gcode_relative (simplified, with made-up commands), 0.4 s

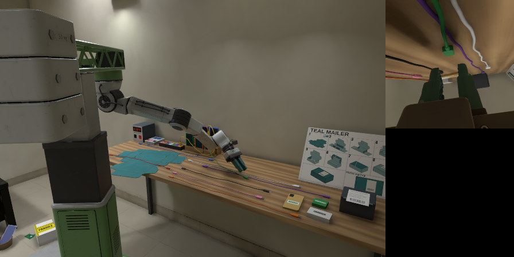R 351 -689 51, -59 -48 -65, 63 -78 0, 23. Base. Camera -970 -421 626, 97 0 -25, 0 -100 -3

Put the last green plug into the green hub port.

G91 G1 X0.5 Y-0.7 Z-1.4 A0.2 B0.6 C0.1 S22.8
